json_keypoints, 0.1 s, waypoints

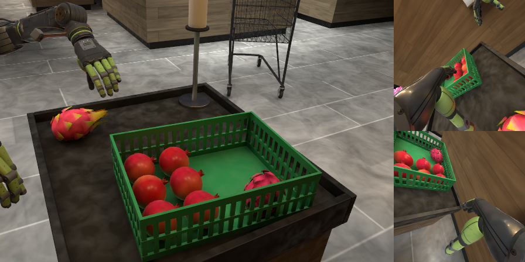R 466 30 186, 0 0 -100, 100 0 0, 96, tips 15 -12 123, 21 106 124, 4 106 125, -13 107 122, -28 104 102. L 436 420 181, 28 -8 -96, -71 65 -26, 96, tips 15 25 116, 21 -119 116, 4 -119 117, -13 -120 113, -28 -115 94. Camera 908 -287 563, -23 82 -52, 96 29 4
{"right": {"points": [465.9, 30.4, 306.3, 407.7, 30.2, 186.5, 523.7, 30.2, 186.2], "thumb": [14.9, -12.0, 123.1], "index": [21.1, 105.6, 124.2], "middle": [3.9, 106.3, 125.3], "ring": [-12.6, 106.7, 121.6], "little": [-28.2, 104.3, 102.2]}, "left": {"points": [401.8, 429.9, 295.7, 394.7, 458.2, 165.6, 477.0, 382.5, 196.4], "thumb": [15.0, 24.9, 115.7], "index": [21.3, -118.7, 116.3], "middle": [3.7, -119.3, 117.5], "ring": [-12.8, -120.0, 113.4], "little": [-27.9, -115.1, 94.1]}}

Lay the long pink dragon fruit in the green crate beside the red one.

{"right": {"points": [466.4, 30.6, 306.7, 408.2, 30.4, 186.8, 524.2, 30.4, 186.6]}, "left": {"points": [322.7, 451.5, 276.4, 305.6, 475.1, 146.3, 380.8, 390.9, 172.9], "thumb": [15.1, 25.2, 116.0], "index": [21.3, -118.0, 117.0], "middle": [3.8, -119.0, 117.7], "ring": [-12.7, -119.4, 113.9], "little": [-28.2, -116.0, 93.3]}}
